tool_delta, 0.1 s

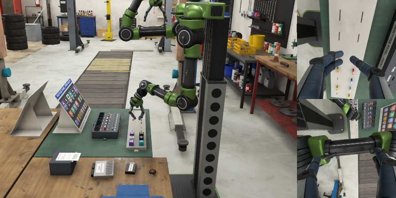R 50 147 2041, 0 100 0, -100 0 -2, 126, tips 0 -75 146, 12 74 147, -12 74 147. L -66 792 1843, 4 100 0, -100 4 -2, 15, tips 0 17 145, 12 -16 146, -12 -16 147. Base. Camera 1647, 1 33 94, 100 -2 0

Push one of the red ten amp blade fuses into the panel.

R500500500500500500500 L475474520501499500501t500499500i500500500m500501500 B500500500
